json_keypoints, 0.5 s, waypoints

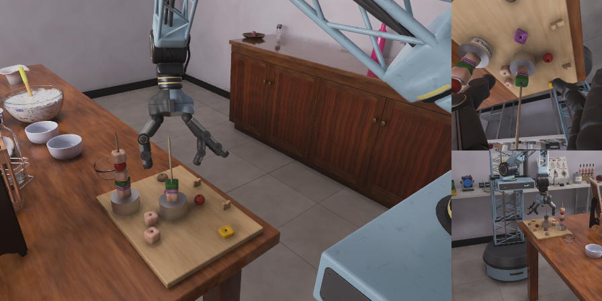R 688 155 149, -31 15 -94, -45 -89 0, 102, tips 0 -68 177, 30 119 162, 0 56 178, -30 124 157. Camera 0 510 594, 70 -53 -48, -59 -81 2
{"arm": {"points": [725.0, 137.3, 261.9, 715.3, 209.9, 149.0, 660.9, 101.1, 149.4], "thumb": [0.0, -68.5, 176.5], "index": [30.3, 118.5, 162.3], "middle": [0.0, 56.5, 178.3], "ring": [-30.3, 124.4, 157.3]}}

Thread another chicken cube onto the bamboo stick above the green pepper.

{"arm": {"points": [674.8, 172.8, 284.1, 668.3, 222.8, 166.8, 632.9, 143.1, 167.2], "thumb": [0.0, -52.6, 176.6], "index": [30.3, 123.6, 157.1], "middle": [0.0, 35.4, 178.3], "ring": [-30.3, 124.5, 157.5]}}
